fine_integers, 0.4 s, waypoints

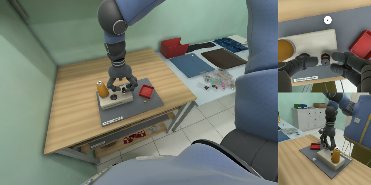R 526 -22 95, 0 0 -100, -8 -100 0, 28, tips 0 -26 158, 15 25 160, -15 25 160. Camera 129 -21 545, 61 -14 -78, -23 -97 0
52617,-2198,9458,31388,-1331,52,2784,0,-2573,15823,1517,2462,15993,-1517,2460,15967

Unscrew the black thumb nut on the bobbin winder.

52811,-2241,9458,28368,-13528,11,2827,0,-2563,15825,1517,2449,16001,-1517,2447,15976
